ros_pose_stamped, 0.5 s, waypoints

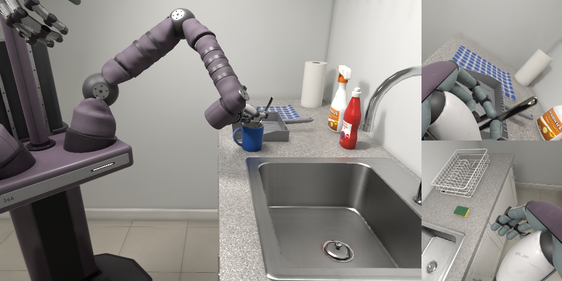R 460 -16 1386, 22 72 -66, 75 -56 -36, 114, tips 15 -24 137, 21 109 141, 4 109 141, -13 110 136, -28 111 118. L 416 640 1046, 41 86 -31, 90 -43 0, 0, tips 18 -31 122, 18 -49 122, 7 -37 68, -9 -35 59, -23 -35 53. Camera 1041 -229 1383, -67 63 -39, 69 72 -1
right_pose: {position: {x: 0.4601, y: -0.0163, z: 1.3857}, orientation: {x: -0.843, y: -0.347, z: -0.260, w: 0.319}}
right_gripper: {position: 0.1142}
right_thumb: {thumb_x: 0.0151, thumb_y: -0.0244, thumb_z: 0.1374}
right_index: {index_x: 0.0211, index_y: 0.1092, index_z: 0.1406}
right_middle: {middle_x: 0.0039, middle_y: 0.1095, middle_z: 0.1405}
right_ring: {ring_x: -0.0125, ring_y: 0.1100, ring_z: 0.1359}
right_little: {little_x: -0.0281, little_y: 0.1111, little_z: 0.1181}
left_pose: {position: {x: 0.4158, y: 0.6400, z: 1.0460}, orientation: {x: -0.683, y: -0.433, z: -0.497, w: 0.316}}
left_gripper: {position: 0.0000}
left_thumb: {thumb_x: 0.0177, thumb_y: -0.0306, thumb_z: 0.1220}
left_index: {index_x: 0.0177, index_y: -0.0490, index_z: 0.1219}
left_middle: {middle_x: 0.0070, middle_y: -0.0369, middle_z: 0.0678}
left_ring: {ring_x: -0.0086, ring_y: -0.0354, ring_z: 0.0593}
left_little: {little_x: -0.0232, little_y: -0.0349, little_z: 0.0530}

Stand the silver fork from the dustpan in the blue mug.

right_pose: {position: {x: 0.4602, y: -0.0162, z: 1.3857}, orientation: {x: -0.843, y: -0.347, z: -0.260, w: 0.319}}
left_pose: {position: {x: 0.4151, y: 0.6398, z: 1.0440}, orientation: {x: -0.683, y: -0.434, z: -0.496, w: 0.315}}
left_thumb: {thumb_x: 0.0171, thumb_y: -0.0336, thumb_z: 0.1203}
left_index: {index_x: 0.0177, index_y: -0.0465, index_z: 0.1209}
left_middle: {middle_x: 0.0070, middle_y: -0.0370, middle_z: 0.0678}
left_ring: {ring_x: -0.0090, ring_y: -0.0346, ring_z: 0.0596}
left_little: {little_x: -0.0227, little_y: -0.0345, little_z: 0.0535}
